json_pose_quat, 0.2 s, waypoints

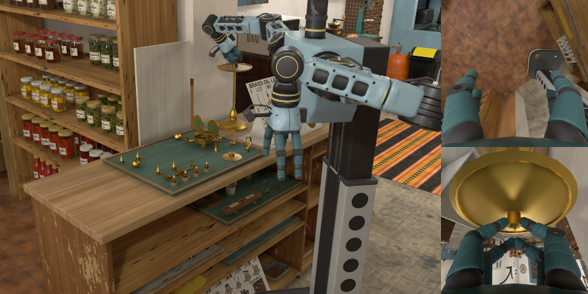R 134 -773 318, -58 -21 -79, 31 -95 2, 14, tips 18 -15 130, 19 15 130, -19 5 126, -19 -5 126. L 263 427 336, 0 0 -100, 0 -100 0, 112, tips 19 66 131, 19 -66 131, -19 -66 131, -19 66 131. Base. Camera 552 1350 751, -15 -92 -37, -99 16 1
{"right": {"position": [0.134, -0.773, 0.318], "rotation": [0.060, 0.934, 0.148, -0.320], "gripper": 0.014, "thumb": [0.018, -0.015, 0.130], "index": [0.019, 0.015, 0.130], "middle": [-0.019, 0.005, 0.126], "ring": [-0.019, -0.005, 0.126]}, "left": {"position": [0.263, 0.427, 0.336], "rotation": [0.001, -1.000, 0.000, 0.001], "gripper": 0.112, "thumb": [0.019, 0.066, 0.131], "index": [0.019, -0.066, 0.131], "middle": [-0.019, -0.066, 0.131], "ring": [-0.019, 0.066, 0.131]}, "base": [0.000, 0.000, 0.000]}

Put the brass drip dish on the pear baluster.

{"right": {"position": [0.135, -0.773, 0.266], "rotation": [0.060, 0.934, 0.148, -0.318], "gripper": 0.000, "thumb": [0.019, 0.011, 0.116], "index": [0.019, -0.027, 0.100], "middle": [-0.019, -0.023, 0.106], "ring": [-0.019, 0.023, 0.105]}, "left": {"rotation": [0.000, -1.000, 0.000, 0.001]}}
